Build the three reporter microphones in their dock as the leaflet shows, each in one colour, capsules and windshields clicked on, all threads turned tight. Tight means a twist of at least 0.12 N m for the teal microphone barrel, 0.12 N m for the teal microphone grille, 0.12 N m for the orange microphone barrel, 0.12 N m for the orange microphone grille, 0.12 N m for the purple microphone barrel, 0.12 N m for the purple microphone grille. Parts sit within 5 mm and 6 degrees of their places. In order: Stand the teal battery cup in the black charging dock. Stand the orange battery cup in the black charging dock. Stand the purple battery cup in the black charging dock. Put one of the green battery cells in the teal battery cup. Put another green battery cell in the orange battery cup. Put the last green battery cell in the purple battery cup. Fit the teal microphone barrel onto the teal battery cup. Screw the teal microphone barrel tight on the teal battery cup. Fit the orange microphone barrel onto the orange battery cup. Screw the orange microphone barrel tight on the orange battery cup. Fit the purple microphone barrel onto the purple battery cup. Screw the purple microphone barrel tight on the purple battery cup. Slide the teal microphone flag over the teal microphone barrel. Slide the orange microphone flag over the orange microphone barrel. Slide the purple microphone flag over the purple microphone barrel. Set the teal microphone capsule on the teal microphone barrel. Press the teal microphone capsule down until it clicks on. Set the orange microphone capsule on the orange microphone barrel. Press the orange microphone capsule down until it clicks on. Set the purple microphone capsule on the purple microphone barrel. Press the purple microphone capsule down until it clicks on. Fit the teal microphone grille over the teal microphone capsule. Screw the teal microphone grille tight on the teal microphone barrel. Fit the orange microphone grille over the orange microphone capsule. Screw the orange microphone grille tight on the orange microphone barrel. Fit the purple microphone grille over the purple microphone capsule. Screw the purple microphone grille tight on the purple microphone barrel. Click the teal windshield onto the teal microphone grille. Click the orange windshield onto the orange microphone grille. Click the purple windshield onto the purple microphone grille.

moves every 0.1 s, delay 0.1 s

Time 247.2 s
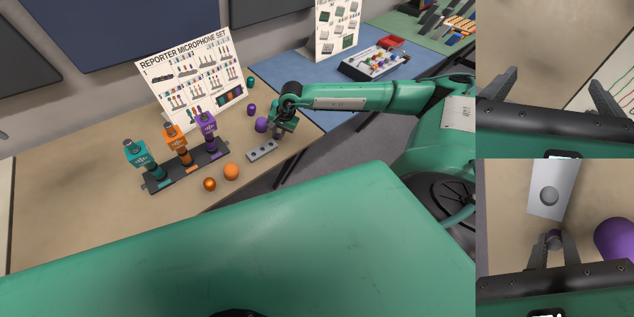C560 R544643360501600500414500551021e629566328 L362572292500600500443500418110e342551208

hold
hold
R500489500
R498478499
R491467497
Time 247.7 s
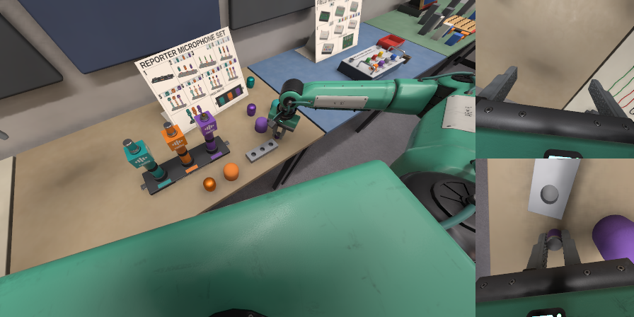C560 R544638360500600500414500551021e630564328 L362572292500600499443500418110e342551208

R482460495e490487511
R471460492e480486519
R463464490
R460467489
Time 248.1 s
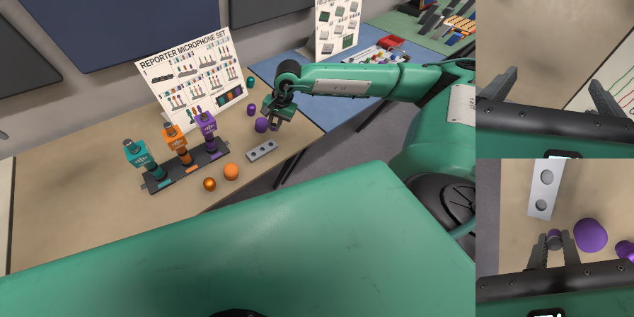C560 R532622357501600500414500551021e622559335 L362572292500600499443500418110e342551208

R460467489
R460467489
R460466489
R460467489e462482520
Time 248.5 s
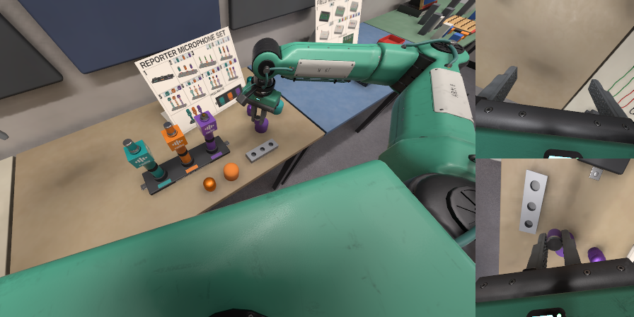C560 R515607352501600500414500551021e607554345 L362572292500600499443500418110e342551208

R460467489
R460467489
R460467490
R460467490
